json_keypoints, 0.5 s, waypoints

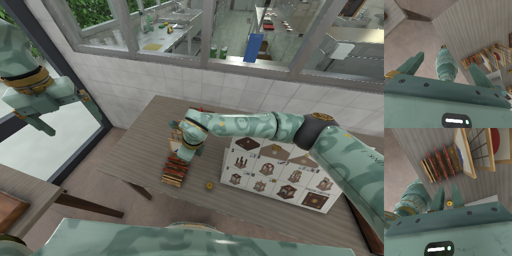R 365 43 951, 6 14 -99, 93 -36 0, 19. L 349 365 1136, 0 0 -100, 57 -82 0, 110. Base. Camera 129 7 1412, 64 5 -77, 8 -100 0
{"right": {"points": [357.6, 26.4, 1069.6, 346.6, 50.5, 950.9, 382.7, 36.4, 951.0]}, "left": {"points": [349.5, 364.7, 1256.4, 386.3, 311.1, 1136.4, 312.1, 417.9, 1136.4]}, "base": [0.0, 0.0, 0.000]}

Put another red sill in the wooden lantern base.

{"right": {"points": [350.8, 118.7, 1016.8, 336.6, 141.7, 898.3, 374.5, 133.3, 898.5]}, "left": {"points": [348.8, 364.7, 1256.2, 385.4, 311.0, 1136.2, 312.1, 418.3, 1136.2]}}
